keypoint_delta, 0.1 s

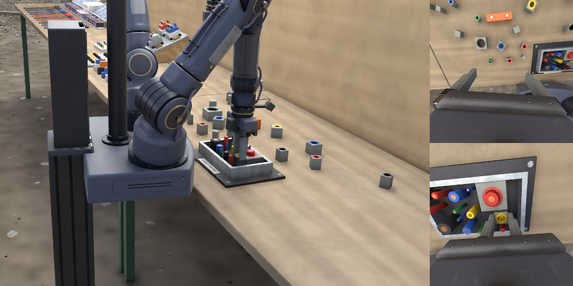R 105 619 1562, 0 100 0, 43 0 -90, 28. L 18 371 1957, 0 100 0, 27 0 -96, 110. Base. Camera 1534, 2 35 94, 100 -5 0

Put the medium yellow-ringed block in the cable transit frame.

R500505499504499492496500510 L500500500500500500501500500 B500500500
